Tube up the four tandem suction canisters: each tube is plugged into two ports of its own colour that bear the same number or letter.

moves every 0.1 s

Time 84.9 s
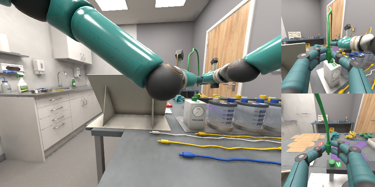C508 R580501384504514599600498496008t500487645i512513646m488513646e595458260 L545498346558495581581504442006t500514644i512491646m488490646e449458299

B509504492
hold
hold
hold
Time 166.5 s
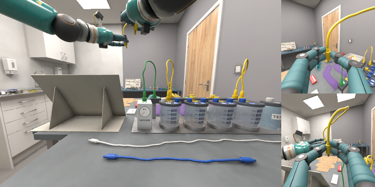C508 R496452338476472593597503526007t500488644i512511646m488513646e568431264 L479452375563486576578508438007t500512645i512488646m488488646e386443279

B489481437
B491484446
B493488459
B496492474
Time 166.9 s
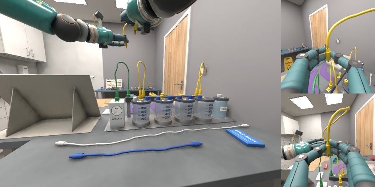C508 R496452338476472593597503526007t500488644i512511646m488513646e570431263 L479452375563486577578509438007t500512645i512488646m488488646e388443280

B499496488
B508496489
B521491476
B534483458
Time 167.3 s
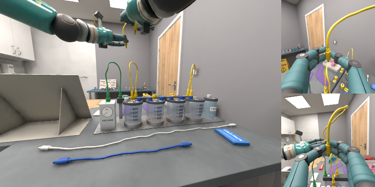C508 R495452338476472593597502526007t500488644i512511646m488513646e570431262 L478452375563486576578508438007t500512645i512488646m488488646e388443278

B544477445
B548475439
B546476441
B539480450
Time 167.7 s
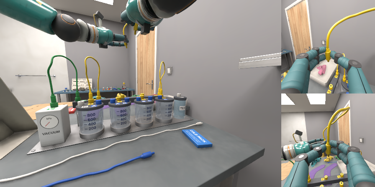C508 R496452338476473593597503526007t500488644i512511646m488513646e568431260 L479453375563486576578508438007t500512645i512488646m488488646e386443276

B527486464
B513493482
hold
hold
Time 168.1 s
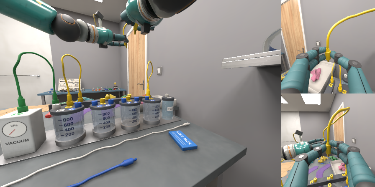C508 R496452338476472593597502526007t500488644i512511646m488513646e571431262 L479452375563486577578508438007t500512645i512488646m488488646e390443281

hold
hold
hold
hold
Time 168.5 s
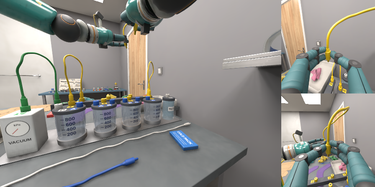C508 R496452338476473593597503526007t500488644i512511646m488513646e571431261 L479453375563486577578508438007t500512645i512488646m488488646e389443280

hold
hold
hold
R501505502 L502505502499499500500
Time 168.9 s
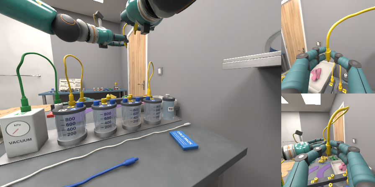C508 R496452338476472593597502526007t500488644i512511646m488513646e571431261 L479453375563486577578508438007t500512645i512488646m488488646e390443281

R501512503498501499500 L503512503498499499500
R501522506497502498500 L506522504497498499500
R502531509496503498500 L509531506496497499500
R503541512494504498500 L512540505494497500500
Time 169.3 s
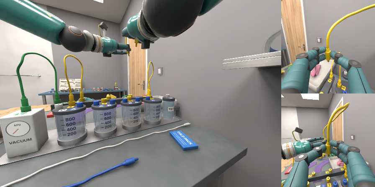C508 R496463341479478595598501522007t500488644i512511646m488513646e569435264 L482464377560490579580504440007t500512645i512488646m488488646e393445284

R503547513494504497500 L512546502492497502500
R503551514493504497500 L509548501492499505500
R503551514493504497500 L505548504492500508500
R503550514493504497500 L500547514493499509500e515508512
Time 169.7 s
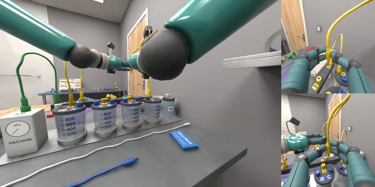C508 R498486348484488598599499516007t500488644i512511646m488513646e565447270 L485485379559505581581504441007t500512645i512488646m488488646e399448290

R503549513493504497500 L496545523495499508500e517512513
R503544512494504497500 L494542526495500508500e515517513
R502534510495503498500 L494537524496499507500
R502525506496502499500 L496532515497499505500
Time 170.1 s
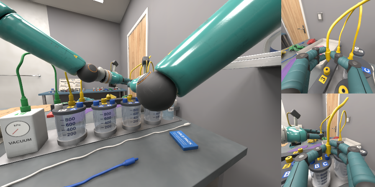C508 R499504352489497599599496511007t500488644i512511646m488513646e561458274 L483504390556516581581509442007t500512645i512488646m488488646e405455295

R501513503498501499500 L498519506
R501506501 L499511501
L500507500
hold
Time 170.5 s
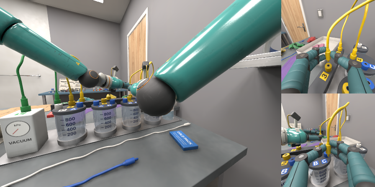C508 R500506353489498599599496511007t500488644i512511646m488513646e560460274 L483508391556517581581509442007t500512645i512488646m488488646e407459297

hold
L500500500
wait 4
R499499500
hold
hold
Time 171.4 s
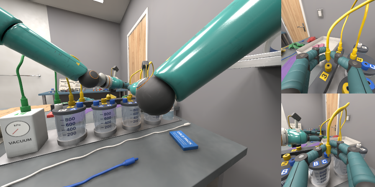C508 R499506353489498599599496511007t500488644i512511646m488513646e560460274 L483508391556517581581509442007t500512645i512488646m488488646e407459297

hold
L500505500
L500509501
L500511501
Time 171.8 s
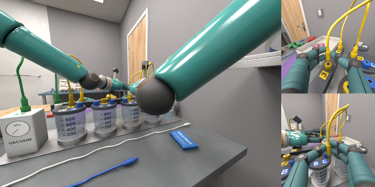C508 R499506353489498599599496511007t500488644i512511646m488513646e560460274 L483511391556517581581509442007t500512645i512488646m488488646e407461297

L500510501
L500510500
L500509500
L500508500
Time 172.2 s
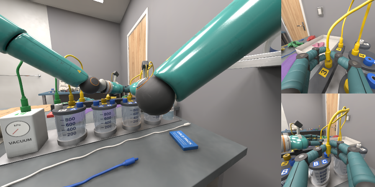C508 R499506353489498599599496511007t500488644i512511646m488513646e560460274 L483514391556516581581510442007t500512645i512488646m488488646e408464298

L500509499
L500509499
hold
hold
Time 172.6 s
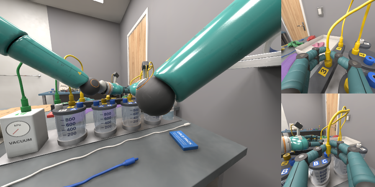C508 R499506353489498599599496511007t500488644i512511646m488513646e560460274 L483515391556516581581510442007t500512644i512488646m488488646e408465298

hold
L500509500t500469480i500526486m500526486
L500513500t500467479i500527486m500527485
L500516499m500528485
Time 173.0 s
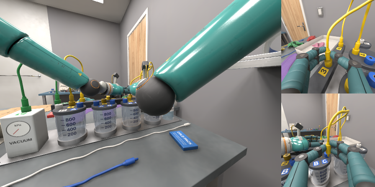C508 R499506353489498599599496511007t500488644i512511646m488513646e560460275 L483516392556515582581510443007t500512644i512488646m488488646e408466299

L499520499
L500523499i500527485
L500522500
hold
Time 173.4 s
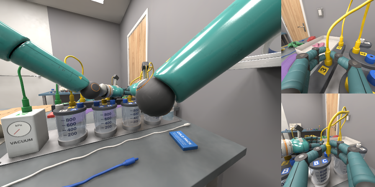C508 R499506353489498599599496511007t500488644i512511646m488513646e560460275 L483517392556513582581510443007t500512644i512488646m488488646e408468299

hold
L500516500
L500511500
L500507500496501501500
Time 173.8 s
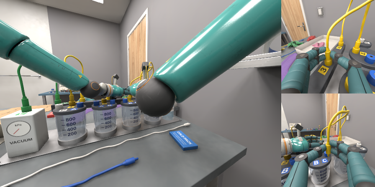C508 R499506353489498599599496511007t500488644i512511646m488513646e560460275 L483517392556515582581510442006t500512644i512488646m488488646e408467299

L500504500
L500503500
hold
hold
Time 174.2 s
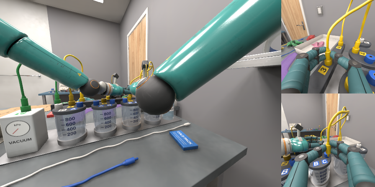C508 R499505353489498599599496511007t500488644i512511646m488513646e560459275 L483516391556516581581509442006t500512644i512488646m488488646e408466298

hold
Lt500468479i500526486m500527485
Lt500477487i500518491m500519491
Lt500496497i500502498m500502498
Lt500511501i500490500m500490500
Lt500513501i500488500m500488500
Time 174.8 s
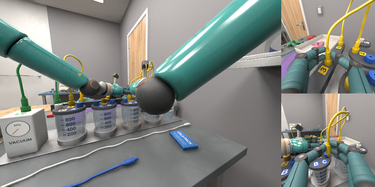C508 R499505353489498599599496511007t500488644i512511646m488513646e560459274 L483517391556517581581509442012t500515644i512486646m488486646e408466298

Lt500513502i500488501m500488501
Lt500506501i500494501m500495501
Lt500501500i500499500m500499500
Lt500499500i500501500
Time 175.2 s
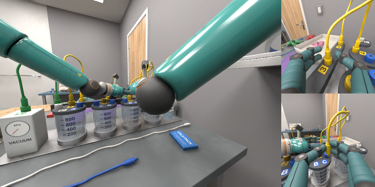C508 R499505353489498599599496511007t500488644i512511646m488513646e560459274 L483517391556517581581509442033t500526646i512475647m488476647e408466298

R499502503499498500500 L499499498
R497501505499496500500 L497497496
R495500509498492500500 L494493493
R492500512497487501500 L491489490500499500500
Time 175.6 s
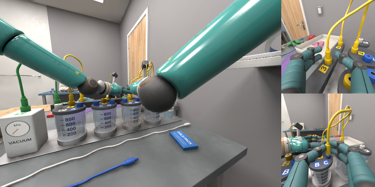C508 R498505355482500598598496517007t500488644i512511646m488513646e561459274 L481515389556517581581509442031t500525646i512476646m488476646e406464297

R492500514496486501500 L482478489502495496500
R492501513496486501500 L473469489505490492500
R493500512496488501500 L466464490506486489500
R493500510497489501500 L466462489506486487500e480486485
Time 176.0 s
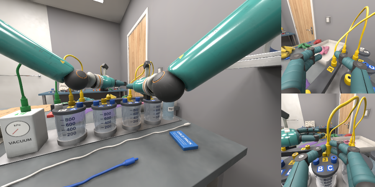C508 R494505361463504593593499537007t500488644i512511646m488513646e566459273 L470502385546506589589503454031t500525646i512476646m488476646e397458291

R493500510499487500500 L474465482504491488500
R492501513500485500500 L485473474502497491500
R487497522504488500500 L496486474503504497500
R484496528507492501500 L503502477504510504500
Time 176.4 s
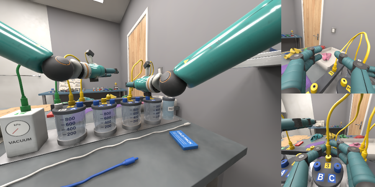C508 R489504368446503584584498554007t500488644i512511646m488513646e568465274 L463490375541496591591494459031t500525646i512476646m488476646e387453284

R487503520505495501500 L505512481504512508500
R494509510503498500500 L505512483505511509500
R498509503 L505509488504508507500
R500507500 L503506493503505504500
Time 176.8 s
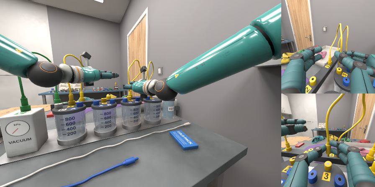C508 R485506373442498582582495557007t500488644i512511646m488513646e564474275 L465494367555496583583507445031t500525646i512477646m488476646e384455281

L501503497
R500502500 L500501499500501500500
hold
hold
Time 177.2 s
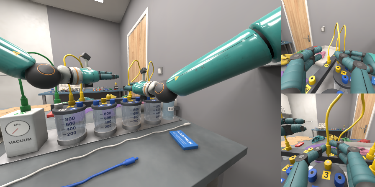C508 R485507373443498582582495557007t500488644i512511646m488513646e564475275 L465495366557496582582509444031t500525646i512477646m488476646e383455280

R500505500499500500500
R500510500
R500512499499500500500e496504500
R500511499
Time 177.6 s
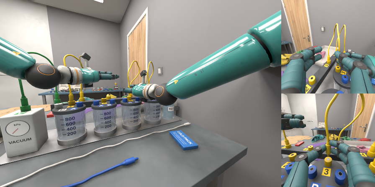C508 R485510373442499582582496557007t500488644i512511646m488513646e563476275 L465495367557496582582509444031t500525646i512477646m488476646e383455281

R500509500
R500512500
R500509500
R500509500
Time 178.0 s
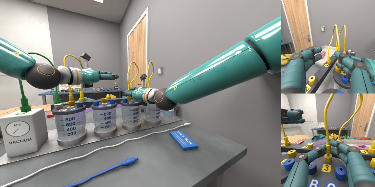C508 R485514373443498582582496557007t500488644i512511646m488513646e562479275 L465495367557496582582509444031t500525646i512477646m488476646e383456281

R500509500
hold
hold
hold
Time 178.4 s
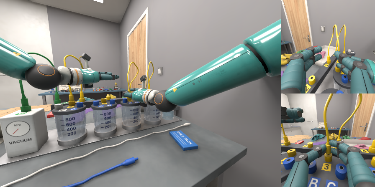C508 R485514373443498582582496557007t500488644i512511646m488513646e562480275 L465495367557496582582509444031t500525646i512477646m488476646e383456281

R500509500 L500500501
R500512500t500531481i500475487m500474487
R500516500t500532480i500474486m500473486
R500520500t500532479
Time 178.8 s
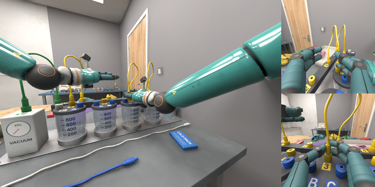C508 R485515374443497582582496557006t500488644i512511646m488512646e561482276 L465495367557496582582509444031t500525646i512477646m488476646e384456281

R500522500m500473485
R500524500497499498500
hold
hold
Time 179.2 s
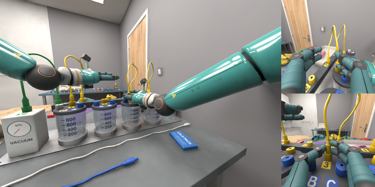C508 R485516374443496582582495557006t500488644i512511646m488512646e560483276 L465495367557496582582509444031t500525646i512477646m488476646e384456282

R500516500
R500510500
R500506500
R500503500
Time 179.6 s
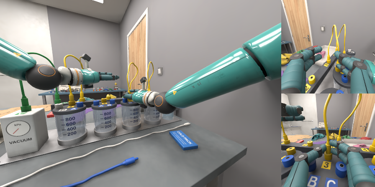C508 R485516373442498582582496558006t500488644i512511646m488512646e561481276 L465495367557496582582509444031t500525646i512477646m488476646e383456281

R500503500
R500503500
hold
hold
Rt500531480m500473486 Lt500504500i500496500m500496500
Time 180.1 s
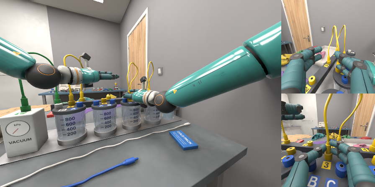C508 R485516373442499582582496558006t500488644i512511646m488512646e562481275 L465495367557496582582509444031t500525646i512477646m488476646e383455281

Rt500522487i500482491m500481491
Rt500503497i500499498m500498498 Lt500503500
Rt500489501i500511500m500510500
Rt500487502i500513501m500511501
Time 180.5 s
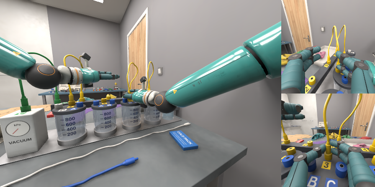C508 R485516373442499582582496558011t500486644i512513645m488515646e562481275 L465495367557496582582509444038t500528646i512473646m488473647e383456281

Rt500487502i500513501m500512501
Rt500494501i500506501m500505501
Rt500499500i500502500m500501500
R501500499i500499500 L500501500
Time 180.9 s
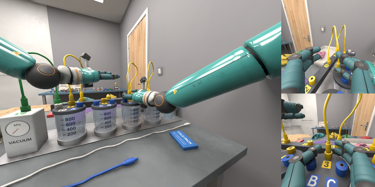C508 R485516373442499582581496558033t500474645i512525647m488524647e562481275 L465495367557496582582509444039t500528646i512473646m488472647e383455281

R502500498 L500498499
R504500495 L500494498501500499500
R507499489 L499487496502500498500
R510496485 L499482494503501498500
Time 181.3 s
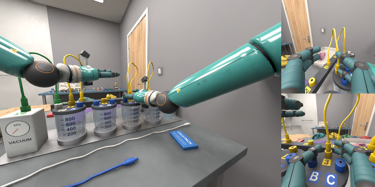C508 R487516370442499582582496558032t500475645i512524646m488524647e565479275 L465491366557494582582509444039t500528646i512473646m488472647e382455279

R511483483501499501500 L499478494504501498500
R510469483503498502500 L498479494503500497500
R508457484504498502500 L499481494503500497500
R505451486504497502500e517467492 L499485495503501498500
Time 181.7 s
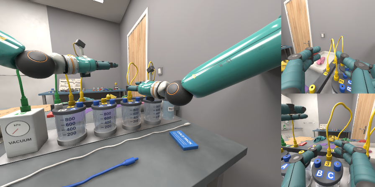C508 R491503363441495580581495559032t500475645i512524646m488524647e575469273 L465482363557487581582508444039t500528646i512473646m488472647e379453276

R502449486504496503500e515469491 L499485496503501498500
R501451485505496504500e515474491 L499483495503500498500
R499455480506496505500 L499478494503500497500
R498455476506496506500 L498472492504501496500e494494490
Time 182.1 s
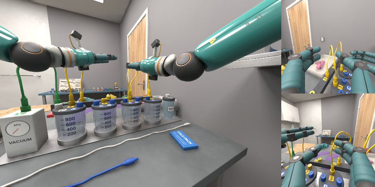C508 R492481356437486576577495563032t500475645i512524646m488524647e581457269 L464474360557482580582508443039t500529646i512473646m488472647e377452273

R498452475507496506500 L497467491505501496500e493492488
R499454475507496504500 L497468491505500496500e493495489
R499462478506496503500 L498473492504501496500e495496492
R499466482505497503500 L498476493504501497500
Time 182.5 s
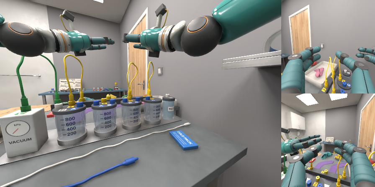C508 R491461345434475571574494567032t500475645i512524646m488524647e587448264 L463459356557473578582507443039t500529646i512473646m488472647e375449268

R500478488503498502500 L499484496503500498500
R500486493502499501500 L500491498
L500496499501500499500
R500499500
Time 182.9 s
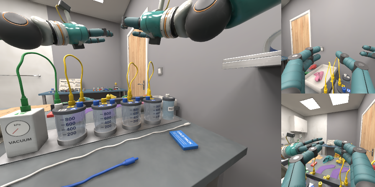C508 R491454341433471569573493568032t500475645i512524646m488524647e588445262 L463454355556469577582507443039t500529646i512473646m488472647e374448267

hold
R500500500
hold
B498501500
B495504501
B491506501
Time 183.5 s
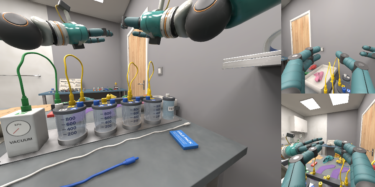C508 R491454341433471569573493568032t500475645i512524646m488524647e588445261 L463454355556469577582507443039t500529646i512473646m488472647e374448266

B488509501
B484511501
B481514502
B478516502
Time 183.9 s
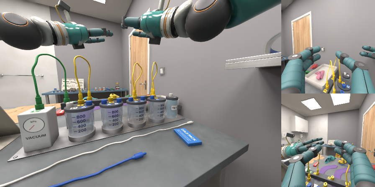C508 R491454341433471569573493568032t500475645i512524646m488524647e588445261 L462454355556469577582507443039t500529646i512473646m488472647e374448267

B475518503
B471520503
B468523503
B466525503
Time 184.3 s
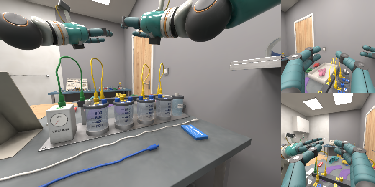C508 R491454341433471568573493568032t500475645i512524646m488524647e588445261 L463454355556469577582507443039t500529646i512473646m488472647e374448267

B463526503
B460528504
B458530504
B456532504
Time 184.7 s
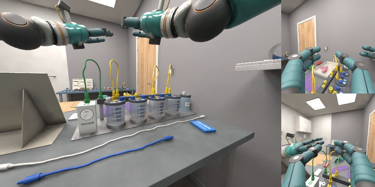C508 R491454341433471568573493568032t500475645i512524646m488524647e588445262 L463454355556469577582507443039t500529646i512473646m488472647e374448267

B454533505
B452534505
B450535505
B448537505
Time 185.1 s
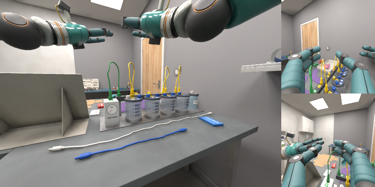C508 R491454341433471569573493568032t500475645i512524646m488524647e588445261 L463454355556469577582507443039t500529646i512473646m488472647e374448267

B447538505
B447538505
B446539505
B445539505
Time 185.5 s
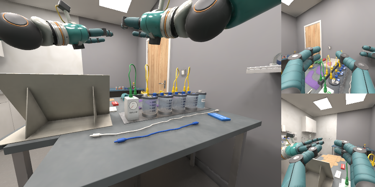C508 R491454341433471569573493568032t500475645i512524646m488524647e589445261 L462454355556469577582507443039t500529646i512473646m488472647e374448267

B444539505
B444539506
B445539506
B446539505
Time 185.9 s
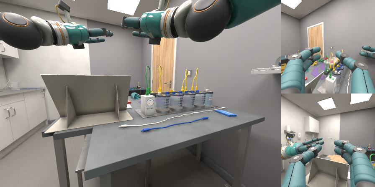C508 R491454341433471568573493568032t500475645i512524646m488524647e589445262 L462454355556469577582507443039t500529646i512473646m488472647e374448267

B446539505
B446538505
B447537505
B449537505
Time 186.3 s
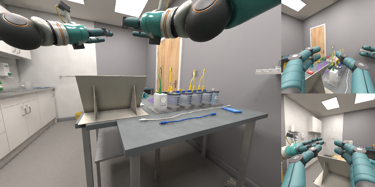C508 R491454341433471569573493568032t500475645i512524646m488524647e589445262 L462454355556469577582507443039t500529646i512473646m488472647e374448267

B450536505
B452534505
B454533504
B455532504
